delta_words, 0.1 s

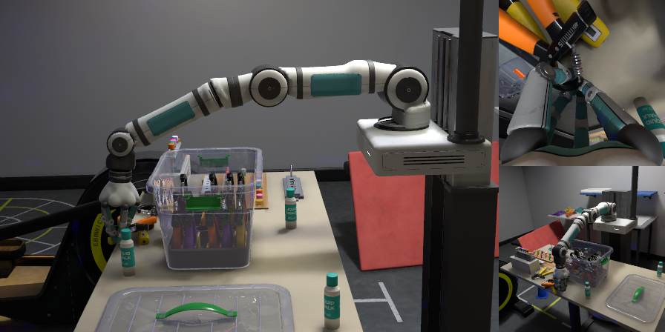R -372 673 1840, -11 99 -7, -11 -8 -99, 15, tips 0 -29 147, 3 -4 149, 7 7 151, -5 6 151, -10 -5 148. Base. Camera 718, -1 26 97, 100 3 0

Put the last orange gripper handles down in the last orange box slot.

R right 1 up 31 away 6 close 15t500503499i494505496m492491494r507492495l507505496 B500500500
